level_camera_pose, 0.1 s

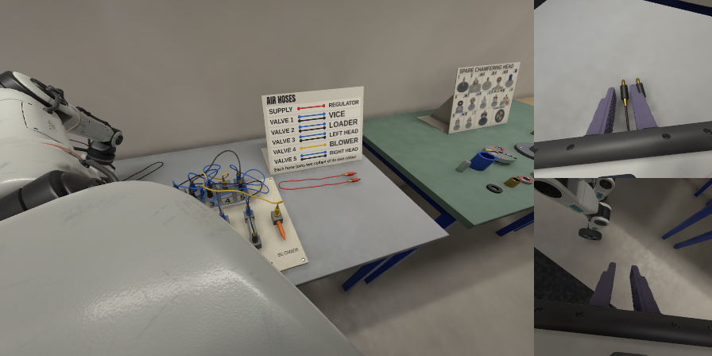R 468 316 -266, -24 94 24, 71 0 71, 27. L -624 494 358, -42 71 -57, -80 0 59, 26. Base. Head 45 45. Camera 511, 0 71 71, 100 0 0
R617579184476594524571500571027 L344623339458571443420500559026 B500500500 E500500

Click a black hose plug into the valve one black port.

L344624339458571444420500560000
